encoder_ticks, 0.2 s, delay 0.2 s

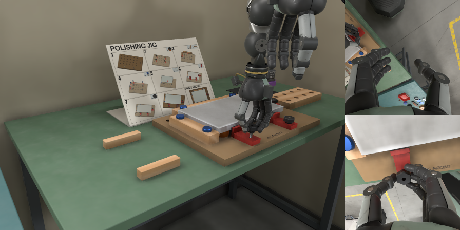R joints 91 -5 -118 92 -62 0 -38, 422 75 73, 0 0 -100, -71 -70 0, 25, tips 0 -20 145, 23 13 145, 0 23 147, -23 13 145. L joints 139 67 -128 134 -84 18 72, 381 333 304, 0 0 -100, -19 98 0, 54, tips 0 37 145, 23 -35 146, 0 -35 146, -23 -35 146. Torso joints 869. Base. Camera 475 886 405, 20 -91 -36, -98 -22 0
3085,1992,710,3089,1342,2054,1613,25,0,-20,145,23,13,145,0,23,147,-23,13,145,3634,2811,587,3570,1095,2253,2872,54,0,37,145,23,-35,146,0,-35,146,-23,-35,146,869,0,0,2048

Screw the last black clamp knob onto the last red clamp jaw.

3083,2000,710,3097,1347,2049,1613,10,0,-11,142,23,13,145,0,9,142,-23,13,145,3634,2811,588,3571,1095,2253,2873,54,0,37,145,23,-36,146,0,-34,146,-23,-35,146,869,0,0,2048
